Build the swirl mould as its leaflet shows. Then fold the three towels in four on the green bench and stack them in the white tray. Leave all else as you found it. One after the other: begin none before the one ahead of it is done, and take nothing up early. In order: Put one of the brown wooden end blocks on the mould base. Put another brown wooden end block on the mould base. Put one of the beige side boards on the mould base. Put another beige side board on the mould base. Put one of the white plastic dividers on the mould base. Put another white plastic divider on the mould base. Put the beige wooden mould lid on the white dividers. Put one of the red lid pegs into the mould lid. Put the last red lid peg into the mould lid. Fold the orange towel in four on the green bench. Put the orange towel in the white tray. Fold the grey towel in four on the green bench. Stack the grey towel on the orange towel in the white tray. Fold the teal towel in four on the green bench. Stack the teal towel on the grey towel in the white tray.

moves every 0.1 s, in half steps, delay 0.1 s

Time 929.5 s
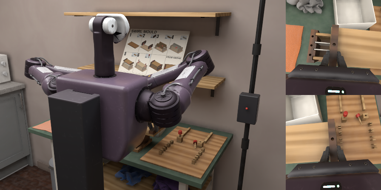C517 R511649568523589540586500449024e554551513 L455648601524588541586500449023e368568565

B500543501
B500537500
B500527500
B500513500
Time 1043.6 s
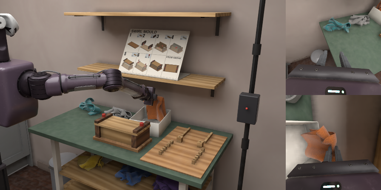C517 R518638666533540585515409537009e463576545 L332637687559571539555500417041e228579619

R510522517498502499500
R503526499492502503500
R494528478486500507500
R491524466482500507500
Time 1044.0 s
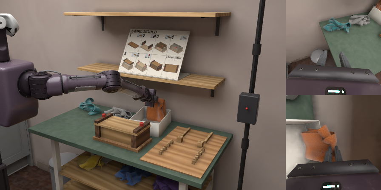C517 R519644668534545583517411541009e461580551 L332637687559571539555500417041e228579619

R489524465482500507500
R488524468479500508500
R489522471479500508500
R489520471479500508500
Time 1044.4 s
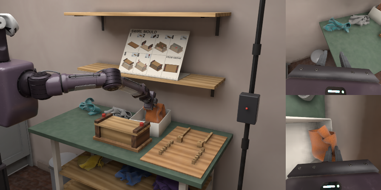C517 R517649662531558575522419554009e462576549 L332637687559571539555500417041e228579619

R488520468479500508500
R488520468479500508500
R489520469481500509500
R489520469481500509500
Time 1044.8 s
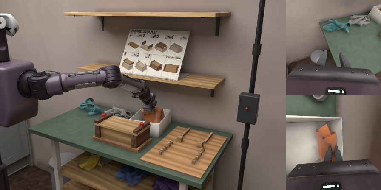C517 R515654655527571565527430566009e462573549 L332637687559571539555500417041e228579619

R491518470479500508500
R491518472479500508500
R489520471479500508500
R489522471479500508500
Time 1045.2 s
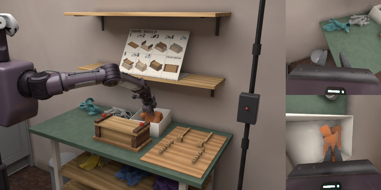C517 R513659649522582554531442576009e461572551 L332637687559571539555500417041e228579619

R489522471479500508500
R489522469479500508500
R487522470481500509500
R489522471482500507500
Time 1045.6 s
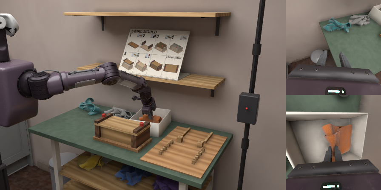C517 R511664644517589542534455583009e459571556 L332637687559571539555500417041e228579619

R491520476484500506500
R493514482488500503500
R495508487490500502500
R495502491
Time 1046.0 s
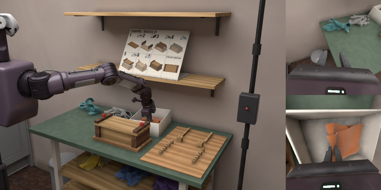C517 R509668639513594531535466587009e457573560 L332637687559571539555500417041e228579619

R496500494497500501500
R500498496
hold
hold
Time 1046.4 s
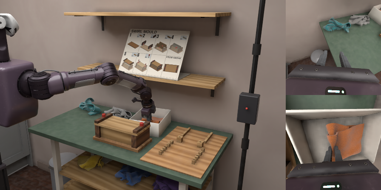C517 R509669638512595529536469588009e456573561 L332637687559571539555500417041e228579619

hold
hold
R498500495
hold
R498500495
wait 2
R498482499505500498500
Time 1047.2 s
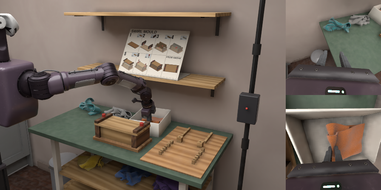C517 R509669638512595529536469588009e456573561 L332637687559571539555500417041e228579619

R499466502511500496500
R500452504518500495500
R499442508523500493500
R500442509526500490500
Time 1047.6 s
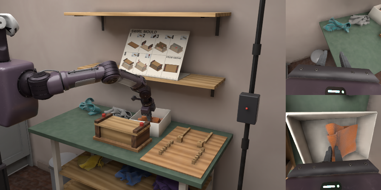C517 R509665639514593534535463586009e459569554 L332637687559571539555500417041e228579619

R500446511526498490500
R500450511526498490500
R500454511526500490500
R501456512527500488500
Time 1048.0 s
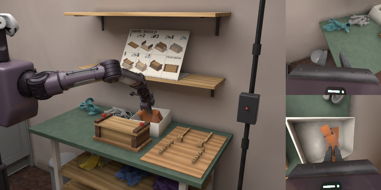C517 R509652641520583551531445577009e463565541 L332637687559571539555500417041e228579619

R501458512527500488500
R501462512528500491500
R502466516528500491500
R506466522526500490500
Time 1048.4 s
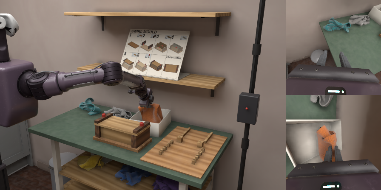C517 R510642645527568568525426563009e464566531 L332637687559571539555500417041e228579619

R509468530526500490500
R514478539525500489500
R517486547522500490500
R517494547518500493500e496516553
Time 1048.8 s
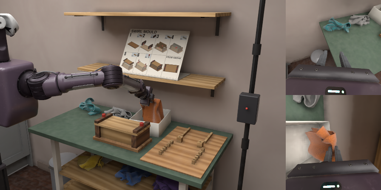C517 R512637650531553579520415549009e465570531 L332637687559571539555500417041e228578619

R515502540513500495500e494516550
R511504529508500497500
R507504518505500498500
R503500508 L499496497500500500500
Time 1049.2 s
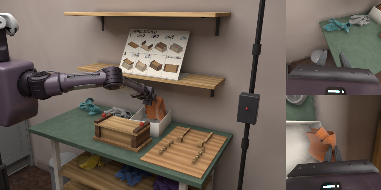C517 R516637661533542584516409539009e464573540 L332637687559571539555500417041e228578619

hold
hold
hold
hold
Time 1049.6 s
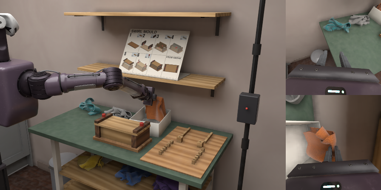C517 R517637663533541585516409538009e464574542 L332637687559571539555500417041e228578619

hold
hold
hold
R499496497503500499500
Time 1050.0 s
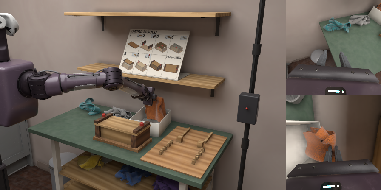C517 R517637663533541585516409538009e464574542 L332637687559571539555500417041e228578619

hold
hold
hold
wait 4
R490496483498502499500
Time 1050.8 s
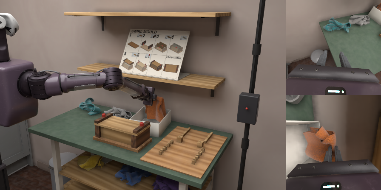C517 R517637663534541585515409538009e464574542 L332637687559571539555500417041e228578619

R483494464496502500500
R478488447492500503500
R474484434489500504500
R471476433487500505500
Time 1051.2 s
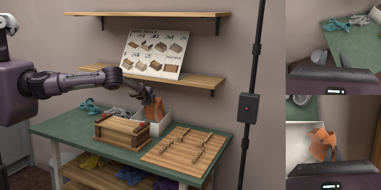C517 R513636654534546582517411542009e465571534 L332637687559571539555500417041e228578619

R469472436483500508500
R472464440481500509500e496488448
R475456443478500510500e495490456 L498500499
R475450448476500509500
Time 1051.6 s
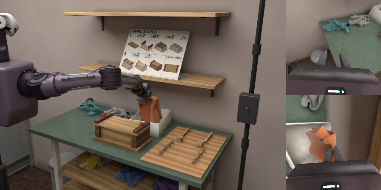C517 R507630642532555577521417551009e464568519 L332637687559571539555500417041e228578619

R473446451476500509500
R475442456475500511500
R476438461475500511500
R473440462474500510500
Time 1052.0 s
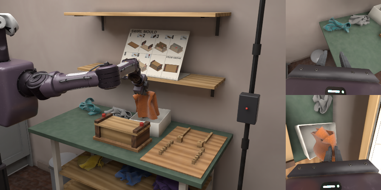C517 R502617630526571565527430566009e463564512 L332637687559571539555500417041e228578620

R468446458473502512500
R461462450475506513500
R454476445477508514500
R451486442478508515500e492470508
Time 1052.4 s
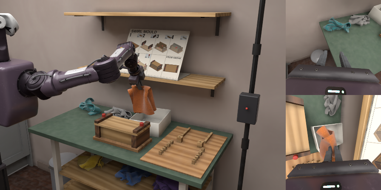C517 R494607620521584550534446577008e462558514 L332637687559571539555500417041e228578620

R451488442478508515500e490468502
R450492439479510513500
R450498439481510513500
R452502440482510512500e492484492
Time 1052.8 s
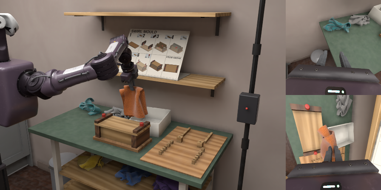C517 R484606607515592536544461581008e460554512 L332637687559571539555500417041e228578619

R457504440484512511500e485468485
R460506443486510511500e483466484
R465508450487508510500e484470486
R475508463490506507500e488478493
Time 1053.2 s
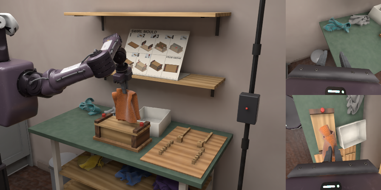C517 R475607596511596526551473581008e458550506 L332637687559571539555500417041e228578620

R484506476494504504500e492484499
R490504487
R496500494497502501500
hold
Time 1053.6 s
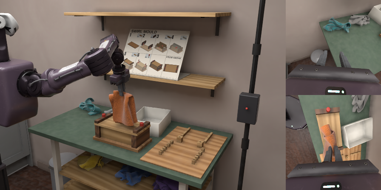C517 R471609591509598520555478581008e456548504 L332637687559571539555500417041e228578620

hold
hold
hold
hold
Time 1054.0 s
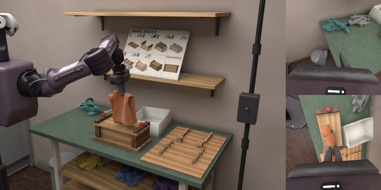C517 R472608591508598520555479581008e456547504 L332637687559571539555500417041e228578620

hold
hold
hold
R503508503497500501500e504500515
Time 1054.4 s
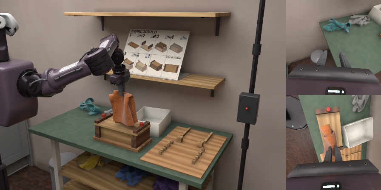C517 R472608591508598520555479581008e456547504 L332637687559571539555500417041e228578620

R510516513e509504524
R517526521497500501500e510502533
R521532527497500503500e509500539
R520534529
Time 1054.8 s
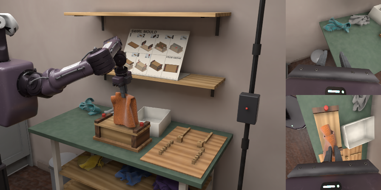C517 R475613595508598518555481581008e457548509 L332637687559571539555500417041e228578620

R522530529
R525528528500502500500
R525530528
R525530528
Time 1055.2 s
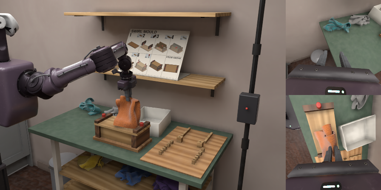C517 R479619601507598517556482581008e459548517 L332637687559571539555500417041e228578620

R527528529503500499500e508512536
R527528529e509518534
R528528525503500499500e507518534
R530528526503498497500e507518534
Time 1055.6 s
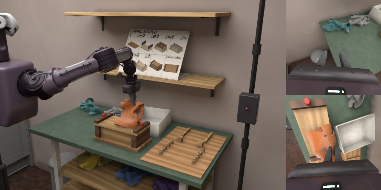C517 R486627609507598518556481581008e460550524 L332637687559571539555500417041e228578620

R529528528503496497500e504514535
R529528528e504518537
R527528527503498499500e504522537
R527528527503494497500e502520536
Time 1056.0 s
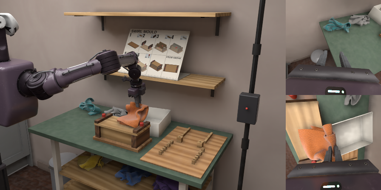C517 R493634616508598520554479582008e461553531 L332637687559571539555500417041e228578619

R530528526504492495500e499514532
R528528525504492495500
R528528525504494495500
R527530527506494496500
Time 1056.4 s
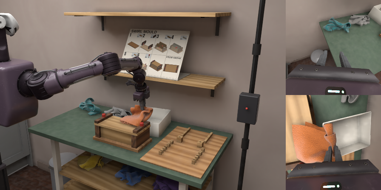C517 R500641622509597523549476584008e461557539 L332637687559571539555500417041e228578619

R525530528506492496500
R522530529505490493500
R520532529505490493500
R517530525507492494500
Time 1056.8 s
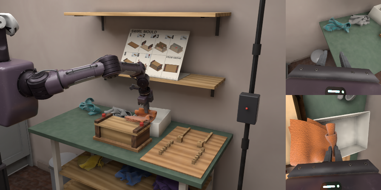C517 R505649629511596527543471586008e461561546 L332637687559571539555500417041e228578619

R515524522507492494500
R510518517504494495500
R504512511503496497500
R503504503
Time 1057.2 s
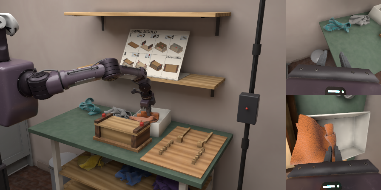C517 R508654634512594530538467587008e460565551 L332637687559571539555500417041e228578619

hold
hold
hold
hold
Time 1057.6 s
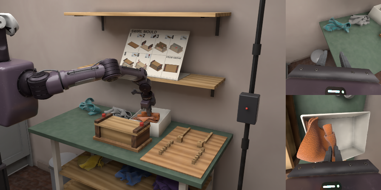C517 R509655634512594531537467587008e460566551 L332637687559571539555500417041e228578619

hold
hold
hold
hold
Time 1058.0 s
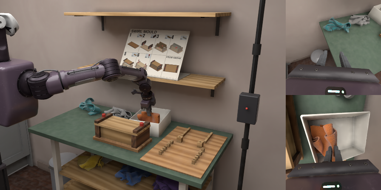C517 R509654634512594531537466587008e460566551 L332637687559571539555500417041e228578619

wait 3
R500502504503498497500
R504506515506498496500
R508512521509498495500
R509512528511498494500
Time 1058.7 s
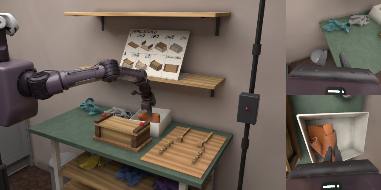C517 R510656637514593534536463586008e460567552 L332637687559571539555500417041e228578619

R511514529511498494500
R511514529514498493500
R509516528514498493500
R509516528514500493500
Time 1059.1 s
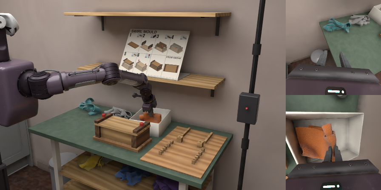C517 R512659643517590541533456583008e460571554 L332637687559571539555500417041e228578619

R511514529516500494500
R511516529516500494500
R509518528514500493500
R508518526513500495500
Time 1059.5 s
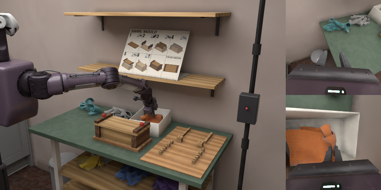C517 R515664651521583551531445577008e459577556 L332637687559571539555500417041e228578619

R508518526513500495500
R508518526513500495500
R507518523511500494500
R505516519511500496500
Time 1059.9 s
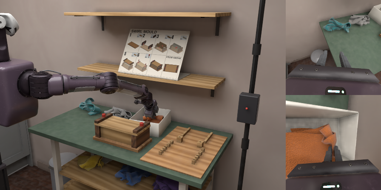C517 R517668657524578558529437572008e457584560 L332637687559571539555500417041e228578619

R503510512508500497500
R501506507505500498500
R501502503
R498500499503500499500
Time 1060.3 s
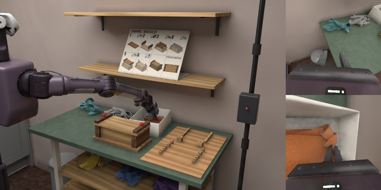C517 R518671660525575562527433569008e454589563 L332637687559571539555500417041e228578619

hold
hold
R502492501500500500514
R504486506500500500518
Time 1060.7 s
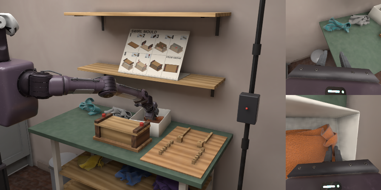C517 R518671661525574562527433569008e454589563 L332637687559571539555500417041e228578619

R503486508502500501500
R501488507503500499522
R501488507503502497500
R501486507505502498500
